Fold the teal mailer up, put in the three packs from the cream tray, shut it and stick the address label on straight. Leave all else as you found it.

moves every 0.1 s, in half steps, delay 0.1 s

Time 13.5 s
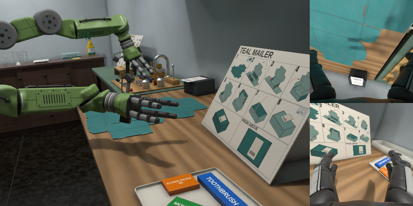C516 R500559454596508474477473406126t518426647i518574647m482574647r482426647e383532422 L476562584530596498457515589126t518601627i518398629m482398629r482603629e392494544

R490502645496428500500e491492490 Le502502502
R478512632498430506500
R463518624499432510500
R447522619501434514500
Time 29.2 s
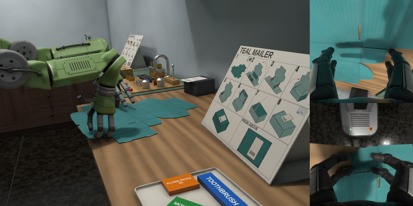C516 R441590484471596502457485589046t518469631i518531631m482531630r482471630e399522435 L453585568530595499457514589126t518574646i518426647m482426647r482573647e368520528

R498502492r500492503
R498498492r500492503 L500496502
R495490488 L502486508
R493468484 L503464510t500500501
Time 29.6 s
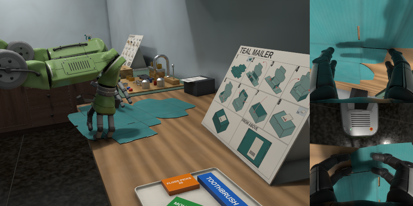C516 R441589482471596502457485589046t518469631i518531631m482531630r482467631e399522434 L452584567530595498457515589126t519573647i518426647m482426647r482573647e368520528

R499448488r500498501 L506446508502500498500t499501500
R529460510504500494500r500504499e515494509 L535460488513496485500e504488502
R562482536507500486500r500506498 L570486468526494470500
R581494547509500483500 L588500457534492464500
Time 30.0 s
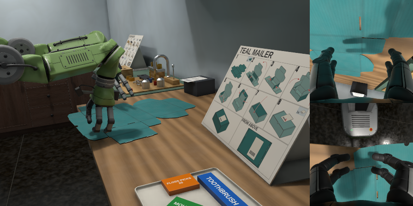C516 R445582483474596504456485589046t518469631i518531631m482531630r482465632e401520436 L458576567537593505456512589126t518574647i518426647m482426647r482574647e367519526

R585496551511500481500 L592502455536492462500
R583496551511500479500 L588512457534494462500
R581494549513500479500 L576520462530494464500
R581496549513500479500 L545514473521496477500
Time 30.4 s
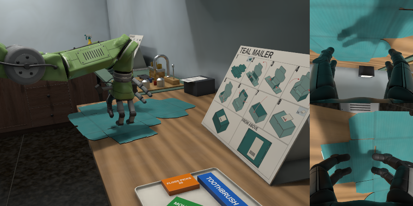C516 R465581495486598511454484587046t518469631i518531631m482531630r482469631e412521443 L478578559558576529453502588126t518574647i518426647m482426647r482574647e368526519

R583496549511500479500
R583494549511500479500 L500500498
R583494551513500477500
R581496551513500477500
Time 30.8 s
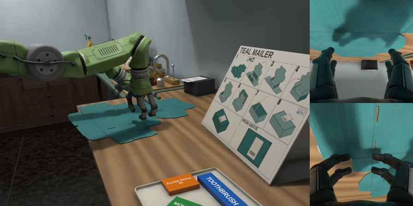C516 R484580506499598519452483586046t518469631i518531631m482531630r482469631e422520450 L482579557563570535452500588126t518574647i518426647m482426647r482574647e368527518

R581496549513500479500
R583496549513502479500
R583498549511502477500
R575506546511500479500
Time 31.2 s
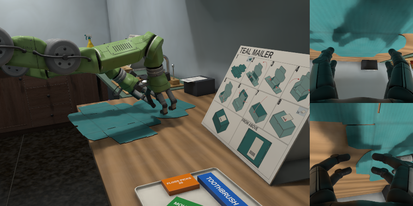C516 R500580516511596526450483585046t518469631i518531631m482531630r482469631e430518455 L482579557563570535452500588126t518574647i518426647m482426647r482574647e368527518

R564516540511500481500
R539512524 L498498498
hold
R498498498502500496500
